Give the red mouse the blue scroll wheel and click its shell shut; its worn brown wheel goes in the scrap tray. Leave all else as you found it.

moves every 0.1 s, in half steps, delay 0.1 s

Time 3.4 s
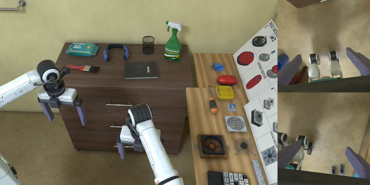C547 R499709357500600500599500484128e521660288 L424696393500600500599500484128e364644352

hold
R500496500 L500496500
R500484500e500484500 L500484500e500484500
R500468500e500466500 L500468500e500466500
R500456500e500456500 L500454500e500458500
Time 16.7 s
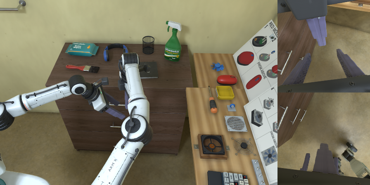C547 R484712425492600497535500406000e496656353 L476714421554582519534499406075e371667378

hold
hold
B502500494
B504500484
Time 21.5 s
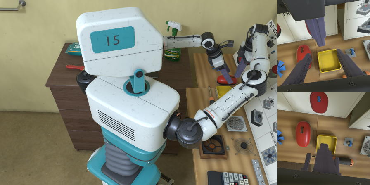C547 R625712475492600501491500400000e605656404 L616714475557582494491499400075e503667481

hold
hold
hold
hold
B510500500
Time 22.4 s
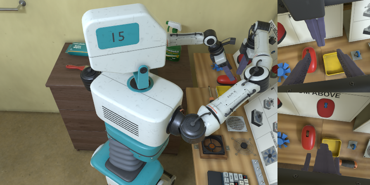C547 R630712482492600501491501400000e611656412 L622714483557582495491500400075e508667489

B529500500
hold
hold
hold
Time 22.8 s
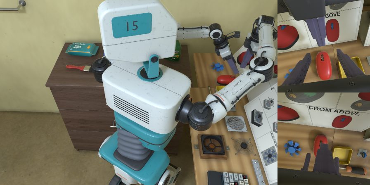C547 R638713494491600501491500400000e618656423 L629715494557582494491499400075e516667500

hold
hold
hold
hold
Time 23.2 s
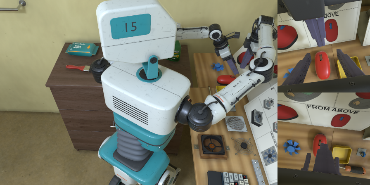C547 R638712493492600501491500400000e618656422 L629714493557582494491499400075e515667499

hold
hold
R498514504 L498514504
R493530509500498500500 L495530508500498500500
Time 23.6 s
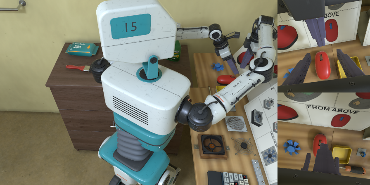C547 R638712493492600501491500400000e618656422 L629714493557582494491500400075e515667499

R491548512 L495550515500496500500
R488558514500496500500 L493560516
R489552513 L495552515500498500500
R493536511500498500500 L496536509500498500500
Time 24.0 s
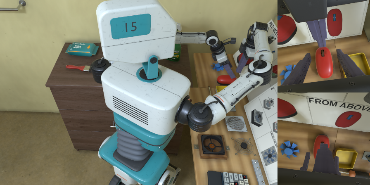C547 R635723496491600501493500400000e618660423 L627725496557582495493500400075e514672502

R496516505 L496520505
R498504501
hold
hold
R497508499 L500510500
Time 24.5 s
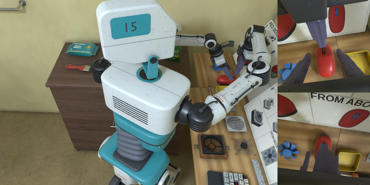C547 R635727497492600501494500400000e618662425 L627729497557582496493500400075e513675503

R495516499 L499522498
R495520499 L499530498
R498518501 L500530500
R500516500e502504499 L500526500e502506499
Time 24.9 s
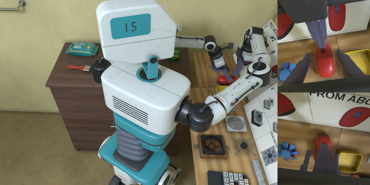C547 R634730497492600500494500400000e619663424 L627733497557582496493500400075e513677503

R500514500 L500522500500500500460
R500510500 L500512500500500500460
R500508500 L500504500500500500460
R500506500
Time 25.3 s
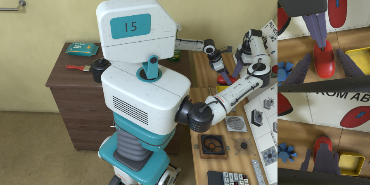C547 R634733497492600501494500400000e619664424 L627738497557582496493500400075e513679503

R500506500 L500500500500500500460
R500508500 L500500500500500500490
R500512500 L500500500500500500490
R500514500 L500500500500500500490
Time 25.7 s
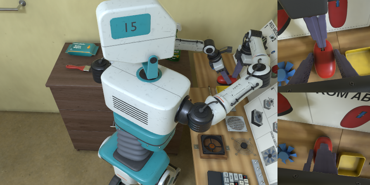C547 R634733497492600501494500400000e619664424 L627738497557582496493500400059e513679503

R500516500
L500496500
L501496502
hold
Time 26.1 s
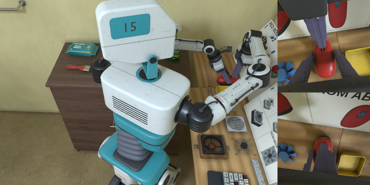C547 R633733497491600501494500400000e619665424 L627737497558582496494500400059e513679503

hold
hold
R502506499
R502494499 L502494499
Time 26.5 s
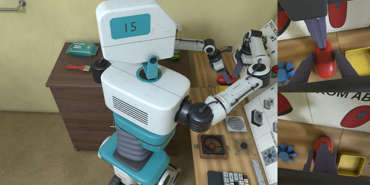C547 R634733497491600501494500400000e619665424 L627737497557582496493500400059e513679503

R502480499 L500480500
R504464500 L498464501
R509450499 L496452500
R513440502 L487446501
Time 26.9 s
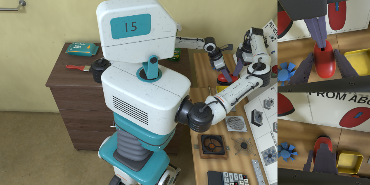C547 R634729496491600500494500400000e619663424 L627733497557582496494500400060e513676503

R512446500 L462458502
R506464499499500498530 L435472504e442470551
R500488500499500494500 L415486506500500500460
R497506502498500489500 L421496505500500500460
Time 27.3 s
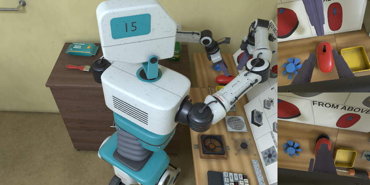C547 R636718496492600501494500400000e616659426 L619723498558582497494500400049e505670510

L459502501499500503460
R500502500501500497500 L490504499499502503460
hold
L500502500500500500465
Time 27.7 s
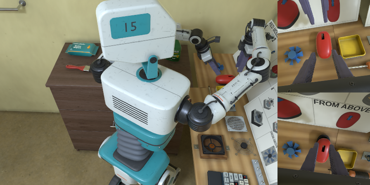C547 R636719497497600500494500400030e617658425 L608723498557582497494500400035e496668516

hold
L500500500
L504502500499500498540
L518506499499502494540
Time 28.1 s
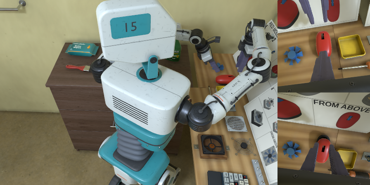C547 R636719497497600500494500400030e617658425 L608723498557582497494500400000e496668516

L536514497500502488540
L551518495500504484540
L557520494499504482540
L552518497500504484540
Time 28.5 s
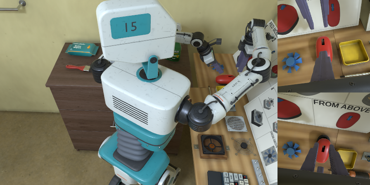C547 R636719497497600500494500400030e617658425 L616725497563577495492500400000e499673515

L538514498501504486540
L521506499499502491540
L507500500501500497540
L500500500500498500540
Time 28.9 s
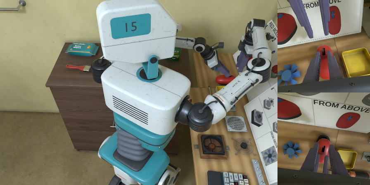C547 R636719497497600500494500400030e617658425 L624728497570571493489501401030e502679513

L500500500500498500525
L498500501500500500500
hold
L500500500
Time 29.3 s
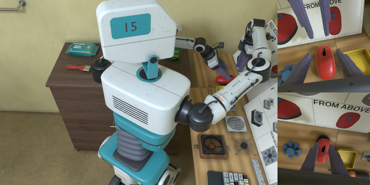C547 R636719497497600500494500400030e617658425 L624728497570571493490501401073e502678513

hold
hold
L500516500500500504500
L502530499501500509500
L502532499500500507500
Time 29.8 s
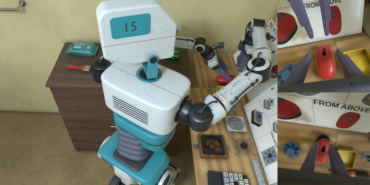C547 R636719497497600500494500400030e617658425 L624730497569572493490501401073e503679512

L502528499e502504496
L498526501e500504500
L500520500
L500512500
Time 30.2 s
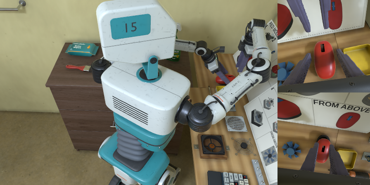C547 R636719497497600500494500400030e617658425 L624736497567574493489500401073e505681511

hold
hold
L500500500500500500460
L500500500500500500460
L500500500500500500460
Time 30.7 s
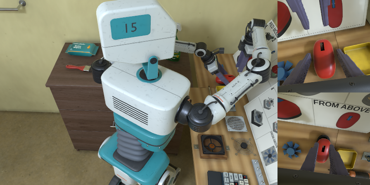C547 R636719497497600500494500400030e617658425 L624738497567574493489500401073e505682511

L500500500500500500460
L500500500500500500490
L500500500500500500490
L500500500500500500490
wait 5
L500486500
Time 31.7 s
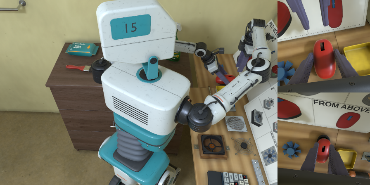C547 R636719497497600500494500400030e617658425 L624738497567574493489500401059e505682511

L500472500
L499462503
L495460508
L482466517499500503500
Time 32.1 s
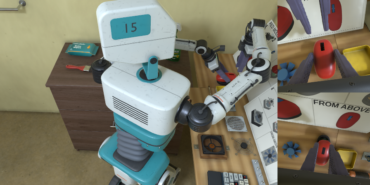C547 R636719497497600500494500400030e617658425 L624733497567574493490500401059e504679511

R498502501499500498500 L468478533500498504500
R494508501499500491500 L458488543501498506500
R488516500500500481500 L451494550501496509500e465484523
R487524498498500473500 L449494551501496509500
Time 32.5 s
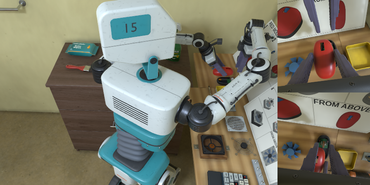C547 R635720497500600500494500400030e617658424 L618727504565576494491501400059e499676515

R484528500499500470500 L448494554502498508500
R484526500498500473500 L448496554501498509500
R488518500498500478500 L452496552501496509500
R494510501 L460496542501498506500
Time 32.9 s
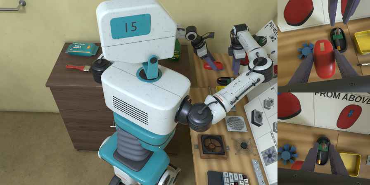C547 R632725497521598499494500400030e617655422 L606726515560580496493501400059e491674520

L467498531500498504500e476488510
R499500498500500500500 L482500517e487492505
R499500498 L496500505501500502500
hold
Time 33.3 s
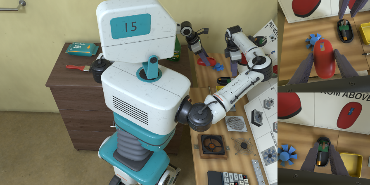C547 R631726497526597499494500400030e617654423 L600725522558582498495501400059e486673522

hold
R500512500500498500500
R500526500
R502530499500498500500
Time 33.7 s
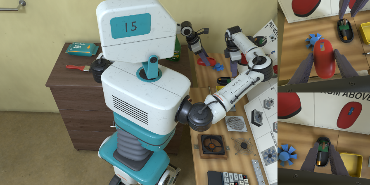C547 R631727497526597499494500400030e617655423 L600725522557582498494501400059e486673522

R500526500
R500524500
R500520500
R500512500
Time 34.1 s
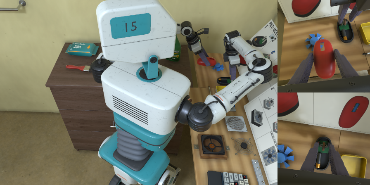C547 R631733497526597499495500400030e618657423 L600725522557582498494501400059e486673522

hold
hold
R500498500500500500470
hold
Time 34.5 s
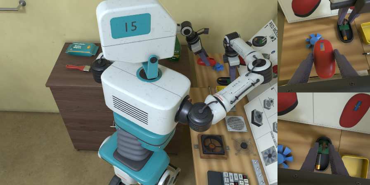C547 R631735497526597499495500400030e618658423 L600725522557582498494501400059e486673522

hold
hold
hold
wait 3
R500486500
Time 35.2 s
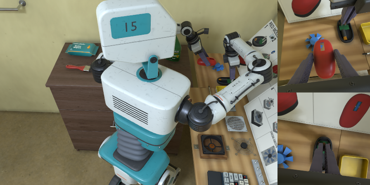C547 R631735497526597499495500400006e618658423 L600725522557582498494501400059e486673522

R499470498
R496460493
R488462484499500503500
R472476456499500514500
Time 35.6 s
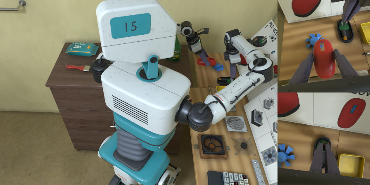C547 R631729496526597499495501400006e618656422 L600725522557582498494501400059e486673522

R456490430500500523500
R448496417500500528500e535498419
R446498416500500528500e530500417
R455500432499500522500
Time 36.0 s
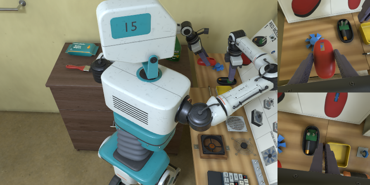C547 R623726483512599500496501400006e624654408 L600725522557582498494501400059e486673522

R470500453498500515500
R483500475
hold
hold
